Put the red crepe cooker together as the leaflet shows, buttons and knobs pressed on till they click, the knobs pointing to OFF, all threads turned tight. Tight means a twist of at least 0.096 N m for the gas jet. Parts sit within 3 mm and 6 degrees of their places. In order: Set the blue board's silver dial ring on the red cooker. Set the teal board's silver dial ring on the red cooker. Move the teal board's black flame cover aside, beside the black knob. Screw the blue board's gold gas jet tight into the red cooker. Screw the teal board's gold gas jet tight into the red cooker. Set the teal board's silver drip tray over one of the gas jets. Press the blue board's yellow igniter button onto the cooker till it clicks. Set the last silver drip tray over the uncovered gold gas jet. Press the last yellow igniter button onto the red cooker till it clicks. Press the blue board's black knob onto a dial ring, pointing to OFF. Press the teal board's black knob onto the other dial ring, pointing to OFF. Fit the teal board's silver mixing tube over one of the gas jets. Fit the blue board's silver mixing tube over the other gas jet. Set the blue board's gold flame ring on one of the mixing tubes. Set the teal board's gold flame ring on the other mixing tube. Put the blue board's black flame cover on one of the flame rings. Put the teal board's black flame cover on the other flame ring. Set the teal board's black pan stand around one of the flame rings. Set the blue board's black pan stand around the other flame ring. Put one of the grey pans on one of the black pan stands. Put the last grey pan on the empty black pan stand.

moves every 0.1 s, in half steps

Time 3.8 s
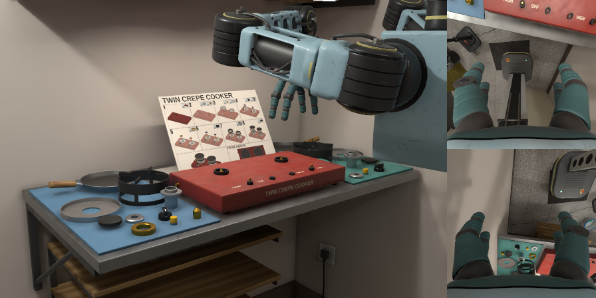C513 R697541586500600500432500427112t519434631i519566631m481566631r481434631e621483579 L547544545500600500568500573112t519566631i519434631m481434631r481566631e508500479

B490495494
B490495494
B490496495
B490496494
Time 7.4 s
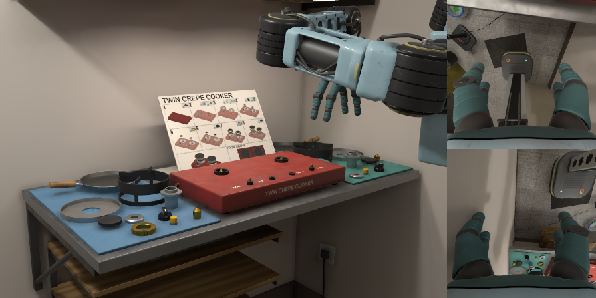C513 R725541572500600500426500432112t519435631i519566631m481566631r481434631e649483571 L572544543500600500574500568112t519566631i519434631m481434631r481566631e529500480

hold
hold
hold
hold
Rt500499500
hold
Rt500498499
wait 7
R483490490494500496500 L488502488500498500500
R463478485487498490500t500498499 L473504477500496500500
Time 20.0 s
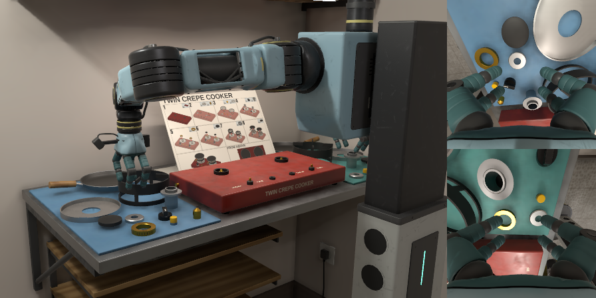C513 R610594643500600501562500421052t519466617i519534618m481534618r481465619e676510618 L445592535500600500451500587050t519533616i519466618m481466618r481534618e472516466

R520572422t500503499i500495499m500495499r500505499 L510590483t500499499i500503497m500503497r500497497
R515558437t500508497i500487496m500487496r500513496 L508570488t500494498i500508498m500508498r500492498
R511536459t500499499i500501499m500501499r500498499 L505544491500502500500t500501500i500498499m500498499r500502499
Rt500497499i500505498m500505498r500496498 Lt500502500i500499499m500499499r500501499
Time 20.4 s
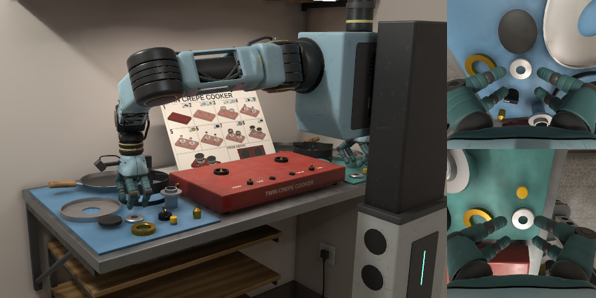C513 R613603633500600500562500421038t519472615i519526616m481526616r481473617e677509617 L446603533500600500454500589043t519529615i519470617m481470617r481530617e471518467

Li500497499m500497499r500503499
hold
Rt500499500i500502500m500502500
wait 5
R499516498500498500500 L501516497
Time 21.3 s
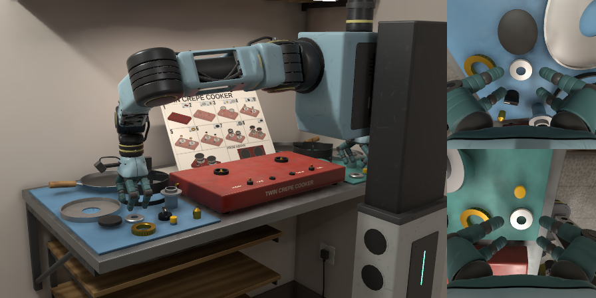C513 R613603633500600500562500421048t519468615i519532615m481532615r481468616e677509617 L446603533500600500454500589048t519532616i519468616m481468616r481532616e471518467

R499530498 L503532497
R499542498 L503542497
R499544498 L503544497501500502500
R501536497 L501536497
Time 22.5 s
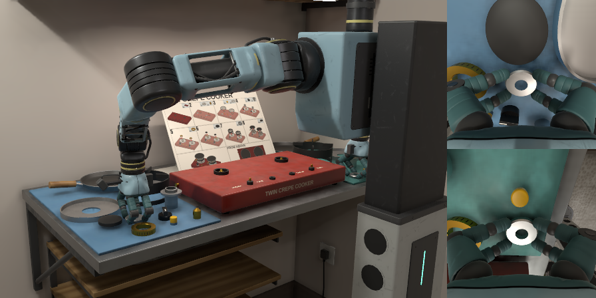C513 R613614633500600500563500422028t519479610i519523610m481523610r481477610e675517619 L446614533500600500454500589029t519522610i519477610m481477610r481523610e469520471

Rt500504497i500493496m500497497r500503497 Lt500496497i500503497m500504497r500493496
Rt500504498i500493497r500503498 L501504497t500495498r500493497
hold
Rm500497499
hold
R499502498
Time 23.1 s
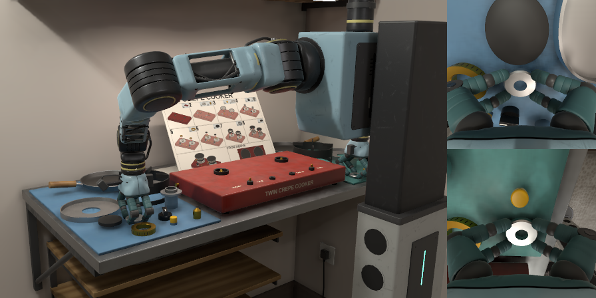C513 R613614633500600500563500422025t519480608i519521609m481522608r481477608e675517619 L446614533500600500454500589027t519520608i519476609m481476609r481520609e469520471

hold
R499496498 L500490500
R499482498 L502468499
R497462499 L516446506
R493442499 L540428518i500503499r500497499
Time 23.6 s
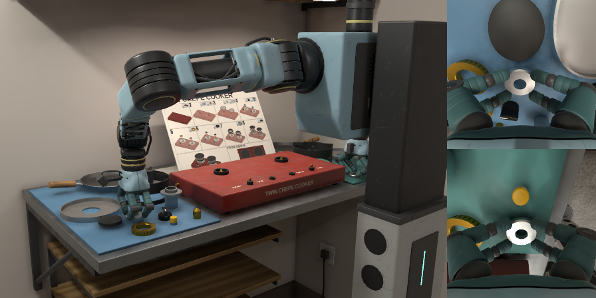C513 R613612633500600500563500422023t519480608i519519608m481522608r481478608e676516619 L447611533500600500454500589026t519519608i519477608m481477609r481519608e470519469

R482428499t500503499m500497499r500503499 L569426530i500504499m500505498
R465426495 L594432543t500497498i500505498r500496498
R447432487t500504498i500495498m500495498r500505498 L612444551i500506498m500506497r500495498
R430440477 L623454555
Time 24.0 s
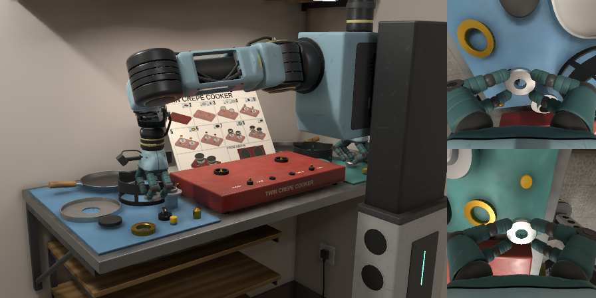C513 R608601632500600500563500422023t519481608i519519608m481523609r481478609e676513619 L460599539499600500454499589025t519519608i519477609m481477609r481519608e470518468

R421450466i500494497m500493496r500506497 L626462558t500496497i500507497m500507496r500494497e474502547
R416458455 L629468559
R416464448t500505497i500492496m500492495r500508496 L630470559t500495497i500508496m500509495r500492496
R415470442e431592537 L630472559
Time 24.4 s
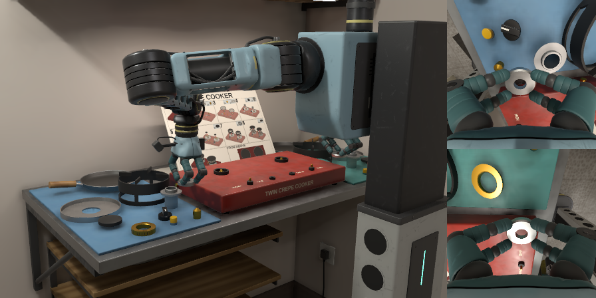C513 R595593626500600500563500422022t519481608i519519608m481522609r481478609e670525623 L480593550499600500454499589025t519519608i519478609m481477609r481519608e466519477

R416474439t500506496i500491495m500490494r500509495 L630474559t500494496i500510495m500510494r500491495
R415476436 L630478559e479512626
R419480436t500507496i500490495m500489494r500510495 L630482559t500493495i500511494m500511493r500490494e486510638
R424486436t500507495i500489494m500488493r500511494 L630484559e499512648
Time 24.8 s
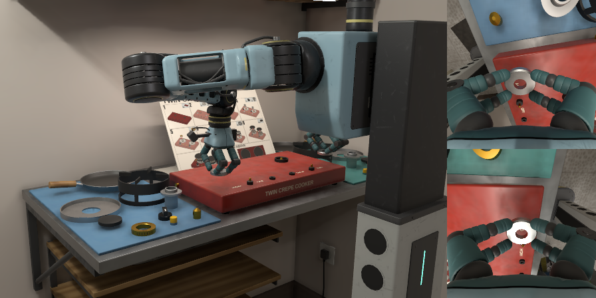C513 R581589616500600500563500422022t519481608i519519608m481522609r481478609e656540629 L501590560499600500454500589025t519519608i519478609m481477609r481519608e462520496

R435494443 L620492554t500492495i500512493m500513492r500489493e508514640
R448502452 L603500544
R466506464 L573506530
R480506478 L544506517
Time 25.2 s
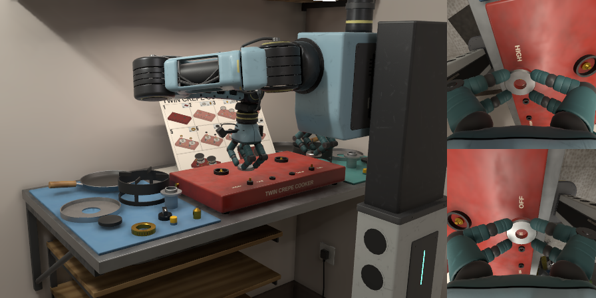C513 R571589608500600500563500422022t519481608i519519609m481522609r481478609e643549630 L518589568499600500454500589025t519519608i519478609m481477609r481519608e464523517

hold
hold
hold
hold
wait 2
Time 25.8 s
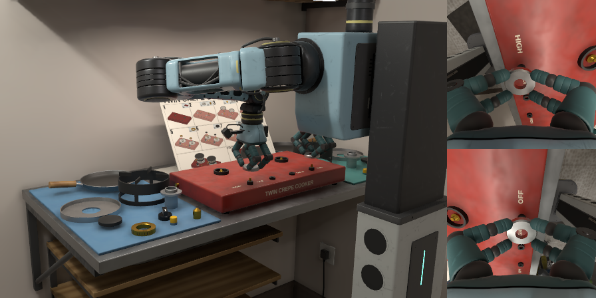C513 R570590607500600500563500422022t519481608i519519609m481522609r481478609e642550630 L521590569500600500454500589025t519519608i519478609m481477609r481519608e464523519

R501498497
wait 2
R502518499498500501500 L497518499499500498500
R502536499 L496538500
R502550499 L496552500
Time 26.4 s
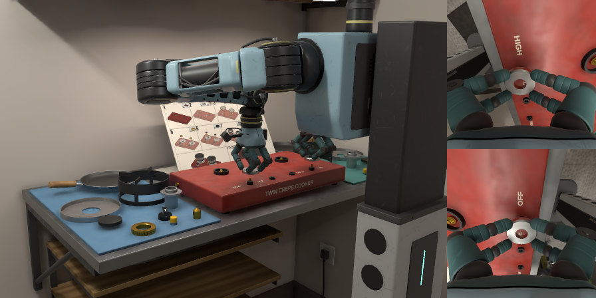C513 R571593607499600499563500422022t519481608i519519609m481522609r481478609e643550629 L520593569500600500454501589025t519519608i519478609m481477609r481519608e464525519

R501552497 L497552499
R501544497 L501544497
R501534497t500506496i500491495m500490494r500509495 L501534497t500494496i500509495m500510494r500492495
Rt500502499i500497499m500497499r500503499 Lt500498499i500503499m500503499r500497499
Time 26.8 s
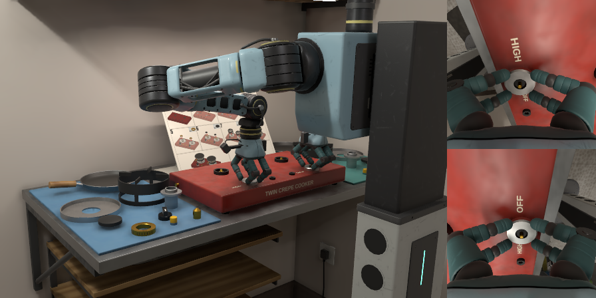C513 R571600607499600499563500422022t519481608i519519609m481522609r481478609e644552628 L520600569500600499454501589025t519519608i519478609m481477609r481519608e465528519

R501506497t500499500i500501500m500501500r500499500 Lt500501500i500499500m500499500r500501500
R501498497t500496500i500503500m500503501r500497501 L499498498t500503500i500497501m500497501r500503500
R501494497t500495500i500505500m500504502r500496502 L499494498t500505500i500496502m500496502r500505500
R499482498t500489507i500512507m500510507r500490508 L499482498t500512507i500487510m500487510r500512507
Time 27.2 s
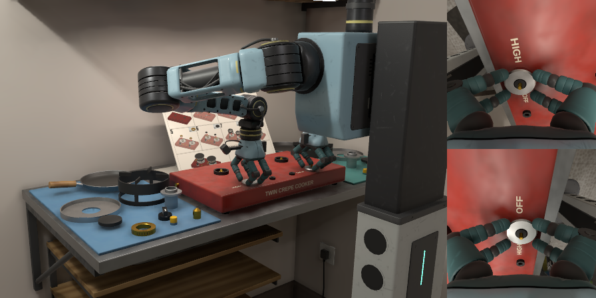C513 R571600607499600499563500422030t519477608i519523609m481525610r481475610e644552628 L520600569500600500454501589032t519523609i519475610m481475610r481522609e465529519

R499468498t500490507m500508506r500492506 L499468498i500492507m500491507
R499456498 L501456497i500495504m500495504
R501452497 L501454497
R501464497 L501464497
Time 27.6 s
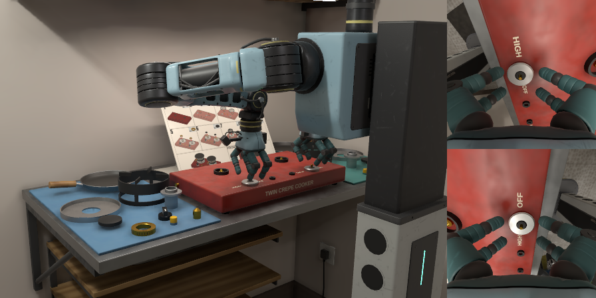C513 R571593607499600499563500422047t519468615i519531615m481532615r481469615e644550629 L520594569500600500454500589047t519531615i519468616m481468616r481531615e464526519

hold
hold
L499498498
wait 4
Lt500505505i500495505m500495505r500505505
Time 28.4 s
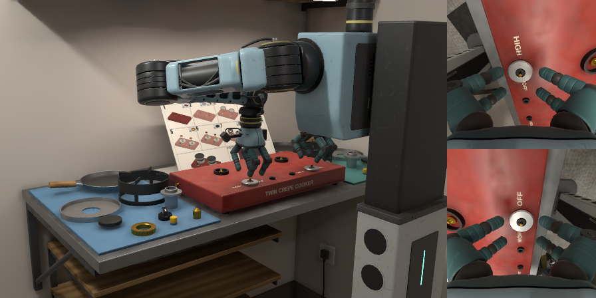C513 R571592607499600499563500422047t519468615i519532616m481532616r481469615e643550629 L520592569500600500454500589047t519532615i519468616m481468616r481531615e464525518

Lt500516512i500484512m500485512r500516512
Lt500527515i500473515m500473515r500527515
Lt500526511i500472511m500472511r500528511
Lt500516505i500482505m500482505r500518506
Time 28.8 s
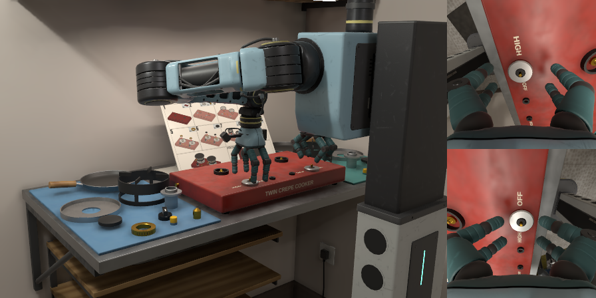C513 R571592607499600499563500422047t519468615i519532616m481532616r481469615e643550629 L520592569500600500454500589096t518557631i519445630m481445630r481555630e464525518

Lt500509501i500489501m500489501r500511501
hold
hold
hold
Rt500495505i500505505m500505505r500495505
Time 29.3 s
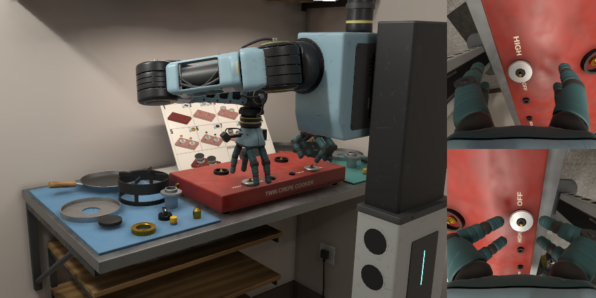C513 R571592607499600499563500422047t519468615i519532616m481532616r481469615e643550629 L520592569500600500454500589112t518566632i519434631m481434631r481566631e464525518

Rt500484513i500516513m500515513r500484513
Rt500473515i500527515m500527515r500473515
Rt500474511i500528511m500528511r500472511
Rt500485505m500519505r500482506
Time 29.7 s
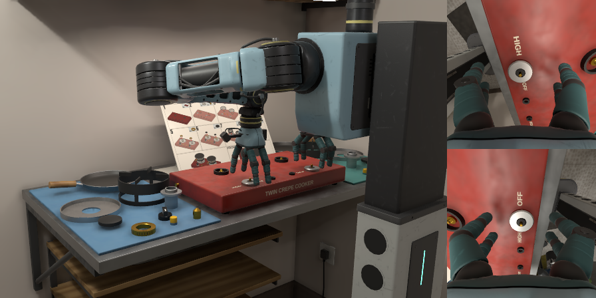C513 R571592607499600499563500422097t518443631i519555631m481555630r481445630e643550629 L520592569500600500454500589112t518566632i519434631m481434631r481566631e464525518

Rt500491500i500511500m500511500r500489501
Ri500504500m500504500
hold
R502496499t500505500i500494500m500494500r500506500 L499498498t500494500i500506500m500506500r500493500
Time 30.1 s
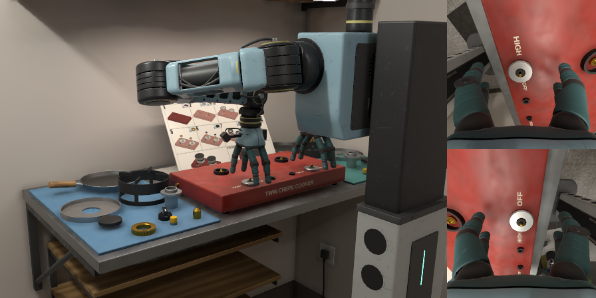C513 R571592607499600499563500422112t518434631i519566631m481566631r481434631e643550629 L520592569500600500454500589112t518566632i519434631m481434631r481566631e464525518

R507480506500504500500t500512500i500488500m500488500r500512500 L491492495t500488500i500512500m500512500r500487500
R518464516500510500500t500512500r500512500 L479486491500496500500t500489499r500488500
R538458540500524500500t500511500i500489500m500489500r500511500 L460486482500488500500t500490499i500511499m500510499r500489500
R560464562500538500500t500511500i500489500m500489500r500511500 L443490472500482500500t500490500i500511500m500510500r500489500e486480434
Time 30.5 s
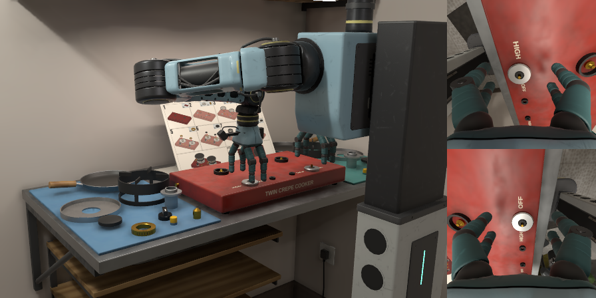C513 R573588610499600499558500419091t518447631i519554631m481554631r481447631e646547630 L517590568501600500452501588092t518554631i519445631m481445632r481553631e463524515

R581476581500552500500t500511500i500489500m500489500r500511500 L429496458500476500500t500488500i500511500m500511500r500488500
R593488594499562498500t500511500i500489500m500489500r500511500 L422502448500472500500t500488500i500512500m500511500r500489500
R600496599501568497500t500511500i500489500m500489500r500511500 L421504440501468502500t500489500i500511500m500511500r500489500
R600498601501570497500t500504500i500490500m500490500r500509500 L424504432501468502500t500489500i500511500m500511500r500488500
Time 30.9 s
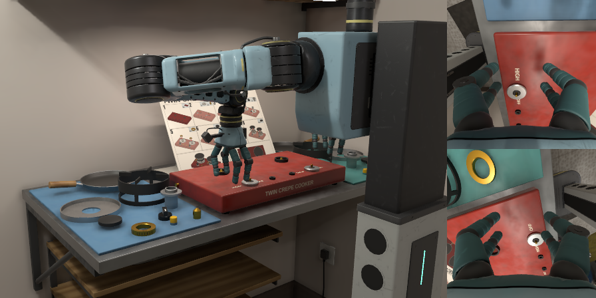C513 R587585625499600498529499404065t518461631i519541632m481541632r481459632e664532627 L505590561501600500439500579065t518540631i519458631m481457631r481541631e462521499

R601500603502570499500t500505500i500496500m500496500r500504500 L426506427499468503500t500488500i500512500m500511500r500488500
R599500604502572499500t500501500 L432508424498468501500t500488500i500512500m500511500r500488500
R600502606502572499500t500507499i500493499m500493499r500507499 L439512426498470501500t500495500i500512500m500512500r500489500
R602502605501572497500t500501500i500499500m500499500r500501500 L447518429498472501500t500494500i500505500m500507500r500495500
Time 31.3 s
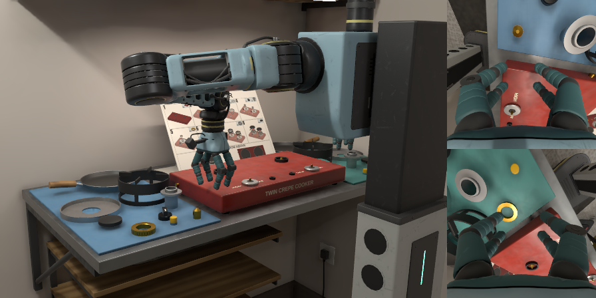C513 R603586642499600499489499401055t518465631i519536631m481536631r481464631e675513620 L494592549501600500426500567039t518527631i519471631m481470632r481527631e465519480

R601506603501570497500t500507499i500489499m500489499r500510499 L459524443500480500500i500506500m500506500r500496500
R601508603501570497500t500498500i500501500m500501500r500499500 L474528459t500496499i500504499m500504499r500496499
R601514603502570499500 L486520478t500492498i500513497m500513497r500487497
R600522601502570499500 L495512487499498503500t500499500i500501500m500502500r500499500
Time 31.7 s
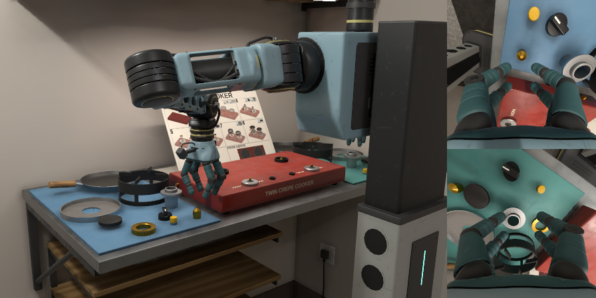C513 R620587660499600499451498413049t518467631i519532631m481532631r481467631e677506616 L489596542501600500420500560027t518522631i519478631m481477631r481521631e469519470

R596534595503566497500 L498504494t500502500
R585546586503558497500 Lt500504501m500496501
R565558564501540497500 L499500498500500500500
R543562541502524499500
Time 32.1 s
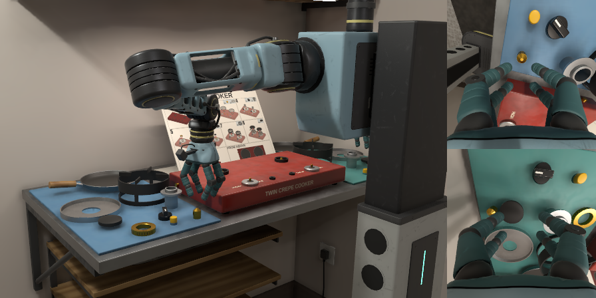C513 R634594675499600499425499434053t518465631i519534631m481534631r481466631e676509618 L488596541500600500420500560029t518523631i519477631m481477631r481522631e469519470

R523548519
hold
hold
hold
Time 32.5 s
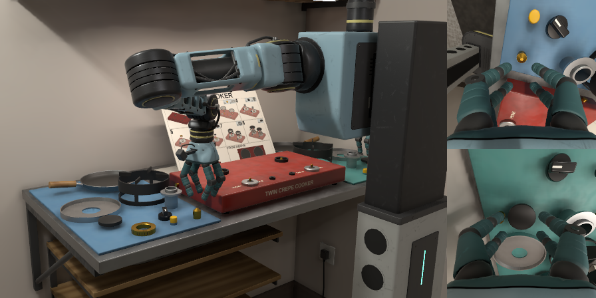C513 R637600678499600500421499438053t518465631i519534631m481534631r481466631e676513619 L488596541500600500420500560030t518523631i519477631m481477631r481523631e469519470

hold
hold
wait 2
R497496497
hold
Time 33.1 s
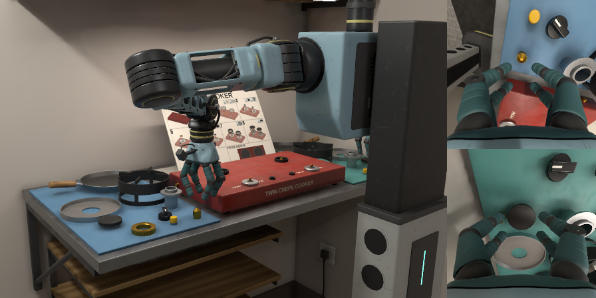C513 R637600678500600500422500438053t518465631i519534631m481534631r481466631e675513619 L488596541500600500420500560030t518523631i519477631m481477631r481523631e469519470

hold
hold
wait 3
R500514496
R500528496
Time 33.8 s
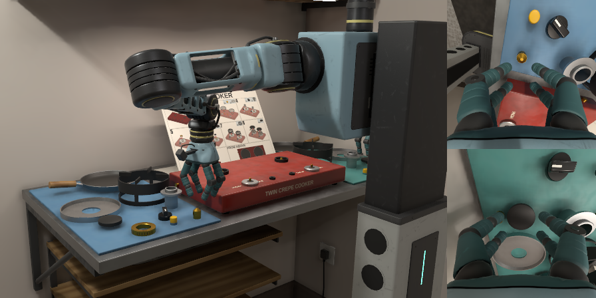C513 R637601678500600500422500438053t518465631i519534631m481534631r481466631e675513619 L488596541500600500420500560030t518523631i519477631m481477631r481523631e469519470

R500538496
R499538498
R499530498
R499524498t500505500i500495500m500495500r500505500
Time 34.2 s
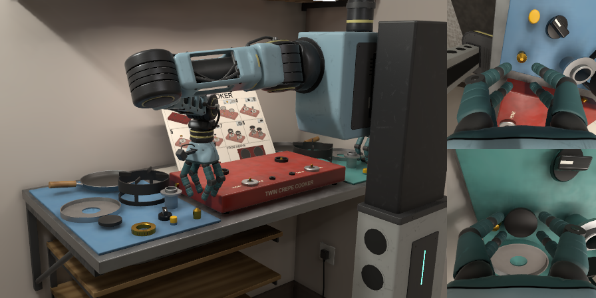C513 R637607678499600500422499438053t518465631i519534631m481534631r481466631e674517620 L488596541500600500420500560030t518523631i519477631m481477631r481523631e469519470

R500516496
Rt500505500i500495500m500495500r500505500
Rt500502500
Rt500505499i500491498m500491498r500509498
R499500498t500509498i500485497m500485497r500515497
Rt500510498i500483496m500483496r500517496
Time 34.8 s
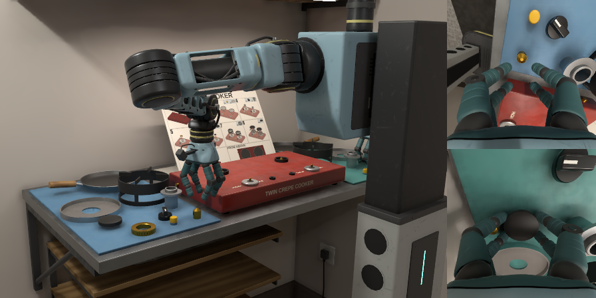C513 R637608677500600500422500438041t519471631i519529631m481529631r481471631e674518620 L488596541500600500420500560030t518523631i519477631m481477631r481523631e469519470

Ri500485496m500485496
Rt500509498
Rr500515496
Rt500508498i500487497m500487497
R501488497
R503468497
R509444490
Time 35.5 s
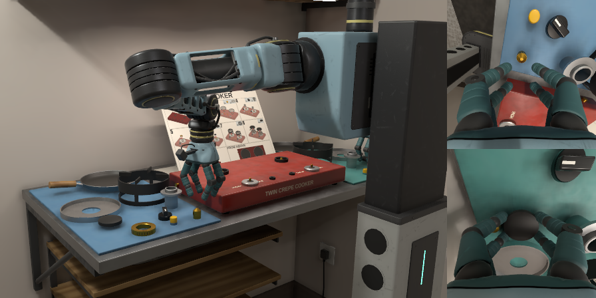C513 R637606677499600500422500438041t519472630i519528631m481528631r481471631e674517620 L488596542500600500420500560030t518523631i519477631m481477631r481523631e469519470

R521426478
R538428461e521424467
R559446443e521412457
R566478436
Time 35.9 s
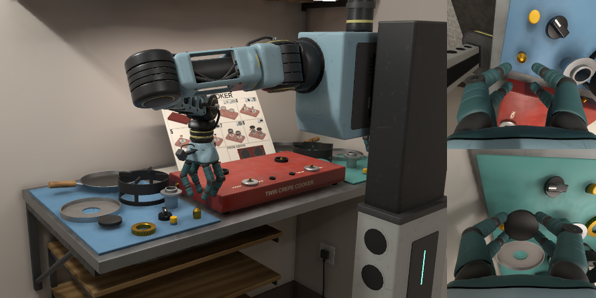C513 R643596671500600501422500438041t519472630i519528631m481528631r481471631e678505615 L488596541500600500420500560030t518523631i519477631m481477631r481523631e469519470

R569518437
R558546446
R544560460
R528554473
